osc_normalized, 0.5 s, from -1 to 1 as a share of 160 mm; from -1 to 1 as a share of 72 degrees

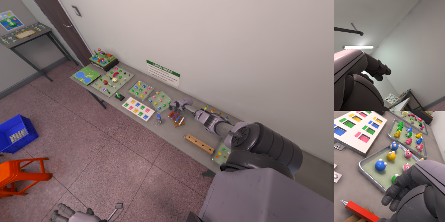R 447 -536 63, 2 10 -99, 99 -13 0, 20, tips 15 29 125, 22 64 125, 5 64 125, -11 40 66, -27 38 59. L 443 257 384, 75 26 -61, -59 -17 -79, 96, tips 15 12 123, 26 -105 124, 5 -106 125, -16 -106 122, -40 -102 103. Base. Camera 197 -56 983, 28 -42 -87, -83 -55 0

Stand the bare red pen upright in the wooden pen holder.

[0.001, 0.018, -0.180, -0.004, 0.006, -0.007, 0.60, 0.000, 0.000, 0.000, 0.000, 0.000, 0.000, 0.000, 0.000, 0.000, 0.000, 0.000, 0.000, 0.000, 0.000, 0.000, 0.000, 0.000, 0.000, 0.000, 0.000, 0.000, -1.00, 0.000, 0.000, 0.000, 0.000, 0.000, 0.000, 0.000, 0.000, 0.000, 0.000, 0.000, 0.000, 0.000, 0.000, 0.000, 0.000, 0.000, 0.000]
